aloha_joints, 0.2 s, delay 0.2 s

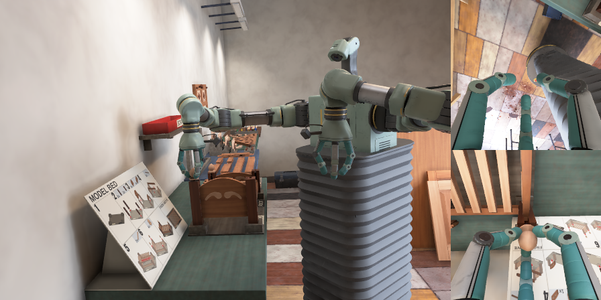R joints 90 33 -72 75 -144 132 155, 598 -233 220, 4 1 -100, 95 32 4, 20, tips 0 -15 145, 17 10 146, -16 10 146. L joints 97 49 -75 125 -118 126 -46, 389 206 254, 1 -6 -100, 18 -98 6, 38, tips 0 28 147, 23 -13 147, -23 -13 146. Torso joints 350. Base. Camera 1166 828 506, -55 -82 -17, -82 57 -8
[1.700, 0.863, -1.301, 2.181, -2.064, 2.192, -0.798, 0.27, 0.000, 0.028, 0.147, 0.023, -0.013, 0.147, -0.023, -0.013, 0.146, 1.564, 0.572, -1.261, 1.308, -2.517, 2.296, 2.698, 0.14, 0.000, -0.015, 0.145, 0.017, 0.010, 0.146, -0.016, 0.010, 0.146, 0.350, 0.000, 0.000, 0.000]

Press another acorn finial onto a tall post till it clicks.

[1.700, 0.863, -1.301, 2.181, -2.064, 2.192, -0.798, 0.27, 0.000, 0.028, 0.147, 0.023, -0.013, 0.147, -0.023, -0.013, 0.146, 1.550, 0.573, -1.257, 1.307, -2.519, 2.283, 2.702, 0.04, 0.000, 0.005, 0.133, -0.015, -0.006, 0.123, 0.017, -0.004, 0.123, 0.350, 0.000, 0.000, 0.000]
